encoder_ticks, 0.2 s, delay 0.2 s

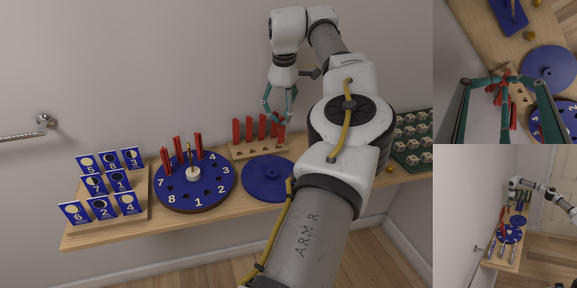R joints 123 52 -116 35 -81 89 46, 697 -608 125, 10 -12 -99, -42 90 -15, 10, tips 0 -13 199, 9 4 199, -9 6 199. Torso joints 216. Base. Camera 101 -262 592, 75 -17 -64, -27 -96 -7
3449,2638,733,2450,1128,3063,2566,10,0,-13,199,9,4,199,-9,6,199,216,0,0,2048

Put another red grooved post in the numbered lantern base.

3464,2623,735,2423,1125,3085,2553,0,0,0,194,-8,-4,192,9,-5,191,216,0,0,2048
